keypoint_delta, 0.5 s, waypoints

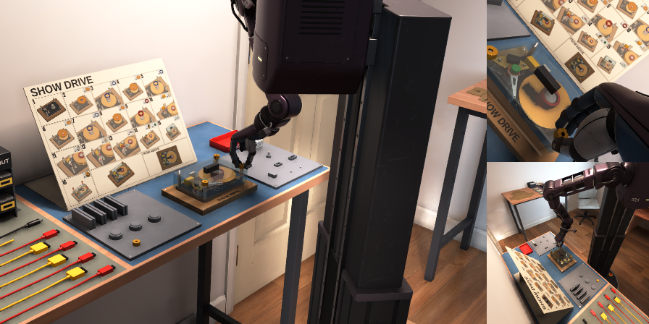R 35 678 1478, 0 100 2, -86 -1 51, 9, tips 13 28 105, 20 49 105, 5 50 106, -8 36 47, -19 35 43. Base. Camera 754, 2 41 91, 100 -6 0

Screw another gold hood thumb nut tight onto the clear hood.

R500500500505501500494500500t500497500i500504500m500504500r500500500l500500500 B500500500
